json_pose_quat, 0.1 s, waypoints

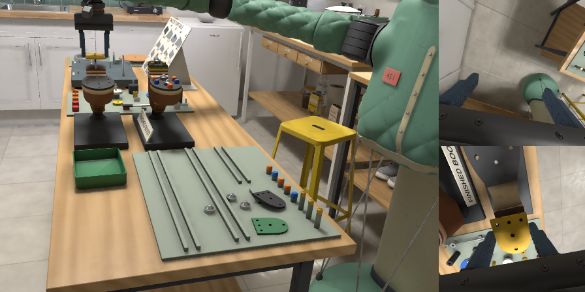R 873 -565 1033, 0 0 -100, 99 -17 0, 57. L 564 562 1157, 0 0 -100, 0 -100 0, 110. Base. Camera 1142 788 1306, -44 -81 -39, -89 45 7
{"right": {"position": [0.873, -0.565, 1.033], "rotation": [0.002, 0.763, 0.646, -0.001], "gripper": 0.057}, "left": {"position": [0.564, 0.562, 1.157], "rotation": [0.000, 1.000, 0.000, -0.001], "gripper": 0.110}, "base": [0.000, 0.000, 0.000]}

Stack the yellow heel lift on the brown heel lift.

{"right": {"position": [0.873, -0.565, 1.026], "rotation": [0.002, 0.763, 0.646, 0.000], "gripper": 0.050}, "left": {"position": [0.564, 0.563, 1.156]}, "base": [0.000, 0.000, 0.001]}
